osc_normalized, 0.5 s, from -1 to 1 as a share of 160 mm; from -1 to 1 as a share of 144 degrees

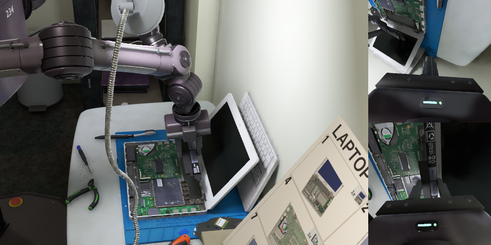R 560 73 106, 7 11 -99, 94 33 10, 40. L 462 331 151, 57 -28 -77, -26 83 -49, 0. Base. Camera 718 -893 916, -14 79 -59, 98 21 4

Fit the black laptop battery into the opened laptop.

[-0.001, -0.029, -0.247, -0.025, -0.005, 0.004, 0.40, 0.437, -0.046, -0.111, 0.009, -0.201, -0.135, 0.95, 0.000, 0.000, 0.000]
